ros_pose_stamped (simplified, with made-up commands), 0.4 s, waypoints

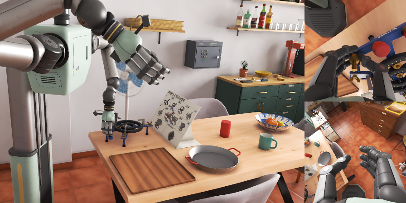R 495 -410 642, 79 9 -60, -4 -98 -19, 22, tips 0 -20 144, 23 19 147, 0 19 147, -23 19 147. L 164 386 90, 0 0 -100, 9 100 0, 12, tips 0 14 144, 23 -3 142, 0 -16 146, -23 -13 146. Base. Camera 538 -1171 789, -7 95 -29, 99 10 6
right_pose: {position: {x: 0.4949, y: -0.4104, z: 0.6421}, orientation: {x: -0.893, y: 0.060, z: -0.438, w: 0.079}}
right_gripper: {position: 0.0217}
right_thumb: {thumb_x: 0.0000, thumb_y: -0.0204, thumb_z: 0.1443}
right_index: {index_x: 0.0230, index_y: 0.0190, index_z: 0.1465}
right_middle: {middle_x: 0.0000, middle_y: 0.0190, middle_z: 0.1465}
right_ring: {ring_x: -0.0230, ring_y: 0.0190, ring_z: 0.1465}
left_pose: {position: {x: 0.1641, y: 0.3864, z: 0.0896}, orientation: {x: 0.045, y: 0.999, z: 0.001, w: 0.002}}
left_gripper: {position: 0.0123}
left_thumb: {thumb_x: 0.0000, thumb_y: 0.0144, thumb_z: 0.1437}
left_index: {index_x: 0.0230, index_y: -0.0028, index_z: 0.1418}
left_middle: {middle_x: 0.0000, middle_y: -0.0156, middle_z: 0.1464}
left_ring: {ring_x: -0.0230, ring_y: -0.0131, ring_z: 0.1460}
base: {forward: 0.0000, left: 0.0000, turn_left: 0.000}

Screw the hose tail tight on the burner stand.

right_pose: {position: {x: 0.4950, y: -0.4110, z: 0.6420}, orientation: {x: -0.893, y: 0.060, z: -0.439, w: 0.079}}
right_gripper: {position: 0.0218}
right_thumb: {thumb_x: 0.0000, thumb_y: -0.0202, thumb_z: 0.1444}
right_index: {index_x: 0.0230, index_y: 0.0193, index_z: 0.1466}
right_middle: {middle_x: 0.0000, middle_y: 0.0193, middle_z: 0.1466}
right_ring: {ring_x: -0.0230, ring_y: 0.0193, ring_z: 0.1466}
left_pose: {position: {x: 0.1666, y: 0.3874, z: 0.0908}, orientation: {x: 0.122, y: 0.993, z: -0.001, w: 0.000}}
left_gripper: {position: 0.0004}
left_thumb: {thumb_x: 0.0000, thumb_y: -0.0175, thumb_z: 0.1243}
left_index: {index_x: 0.0230, index_y: 0.0028, index_z: 0.1391}
left_middle: {middle_x: 0.0000, middle_y: 0.0074, middle_z: 0.1364}
left_ring: {ring_x: -0.0230, ring_y: 0.0079, ring_z: 0.1370}
base: {forward: 0.0000, left: -0.0001, turn_left: 0.000}
